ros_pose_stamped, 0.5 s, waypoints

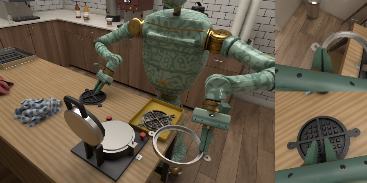R 412 -317 42, 59 -25 -77, -39 -92 0, 18. L 597 344 157, 63 12 -77, 20 -98 1, 2. Base. Camera 1044 348 604, -73 -43 -53, -53 85 4
right_pose: {position: {x: 0.4115, y: -0.3168, z: 0.0418}, orientation: {x: 0.922, y: -0.185, z: 0.333, w: 0.067}}
right_gripper: {position: 0.0185}
left_pose: {position: {x: 0.5969, y: 0.3439, z: 0.1573}, orientation: {x: -0.935, y: -0.095, z: -0.341, w: 0.032}}
left_gripper: {position: 0.0020}
base: {forward: 0.0000, left: 0.0000, turn_left: 0.000}

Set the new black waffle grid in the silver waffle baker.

right_pose: {position: {x: 0.4143, y: -0.3174, z: 0.0238}, orientation: {x: 0.921, y: -0.186, z: 0.335, w: 0.069}}
left_pose: {position: {x: 0.5981, y: 0.3436, z: 0.1572}, orientation: {x: -0.934, y: -0.091, z: -0.343, w: 0.035}}
left_gripper: {position: 0.0001}
base: {forward: 0.0001, left: -0.0003, turn_left: -0.001}
